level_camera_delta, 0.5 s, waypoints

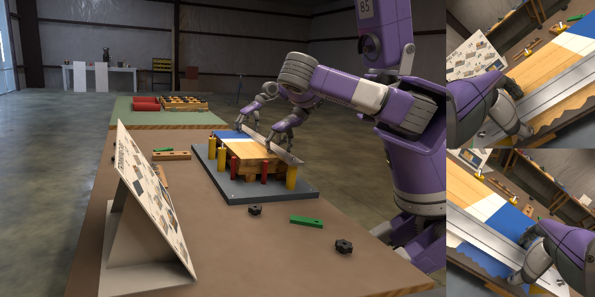R 137 316 1412, 1 100 0, -96 1 -28, 63, tips 15 7 125, 24 86 125, 7 86 125, -10 40 63. L 231 314 1095, 0 100 -1, 96 0 28, 63, tips 15 -7 125, 24 -86 125, 6 -86 125, -10 -40 64. Base. Camera 450, 2 28 96, 100 -6 0

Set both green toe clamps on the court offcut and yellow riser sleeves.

R500482501500501501501t500500500i499500500m500501500r500500502 L498483495501501500501t500499500i500500500m500500500r500500503 B500500500
